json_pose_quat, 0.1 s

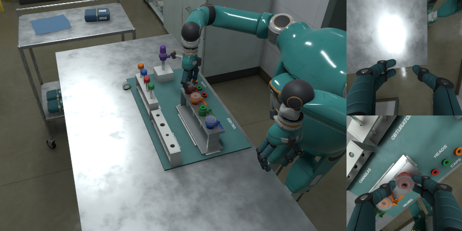R 452 -214 155, 1 0 -100, -69 -72 -1, 32, tips 0 -25 145, 12 24 146, -12 23 146. L 401 337 251, 1 0 -100, -99 17 -1, 34, tips 0 26 145, 12 -25 147, -12 -25 146. Base. Camera 857 822 945, -23 -72 -65, -95 31 0
{"right": {"position": [0.452, -0.214, 0.155], "rotation": [0.003, -0.928, 0.372, -0.002], "gripper": 0.032, "thumb": [0.000, -0.025, 0.145], "index": [0.012, 0.024, 0.146], "middle": [-0.012, 0.023, 0.146]}, "left": {"position": [0.401, 0.337, 0.251], "rotation": [0.005, -0.643, 0.766, -0.002], "gripper": 0.034, "thumb": [0.000, 0.026, 0.145], "index": [0.012, -0.025, 0.147], "middle": [-0.012, -0.025, 0.146]}, "base": [0.000, 0.000, 0.000]}

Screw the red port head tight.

{"right": {"position": [0.451, -0.216, 0.155], "rotation": [0.004, -0.801, 0.599, 0.000], "gripper": 0.017, "thumb": [0.000, -0.015, 0.142], "index": [0.012, 0.017, 0.144], "middle": [-0.012, 0.018, 0.144]}, "left": {"position": [0.400, 0.337, 0.251], "index": [0.012, -0.025, 0.146]}}
